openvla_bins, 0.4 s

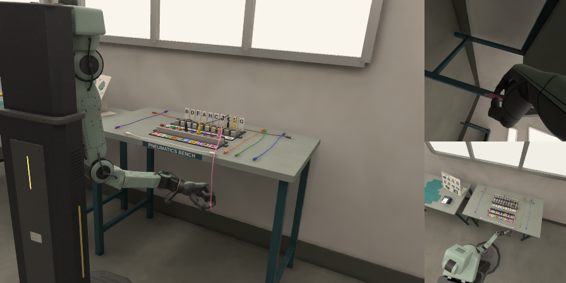R 1 305 1581, 67 60 -44, 68 -24 69, 0, tips 22 42 128, 25 67 130, 8 53 78, -14 50 70. Base. Camera 1400, 7 -95 -31

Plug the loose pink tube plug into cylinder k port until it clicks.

118 119 108 128 130 132 0 128 128 128 128 128 128 128 129 127 128 129 127 128 128 128
